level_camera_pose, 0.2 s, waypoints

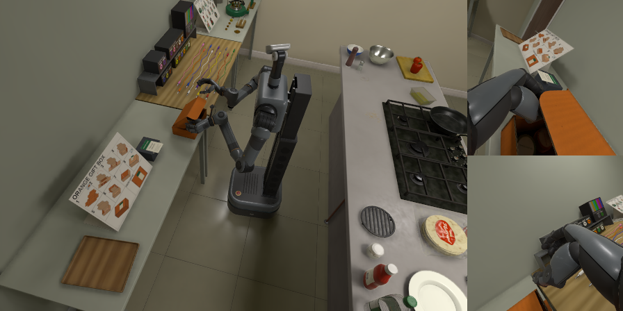R -143 1079 1425, -95 27 -19, -28 -40 87, 52, tips 17 13 123, 27 81 124, 6 81 125, -16 81 121. L -206 1176 1174, -90 29 33, 35 -2 94, 0, tips 16 -36 123, 24 -51 124, 6 -53 123, -13 -48 121. Base. Camera 2161, 6 78 62, 100 -7 0
R464770606405527481472460587052t500500500i500500500m500500500r500500500 L448794543410529533535498594000t500500500i500500500m500500500r500500500 B500500500

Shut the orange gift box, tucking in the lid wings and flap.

R456764599411533469456455578052i500501500 L448794543410529534535498594000t500488496i499506497r500503499
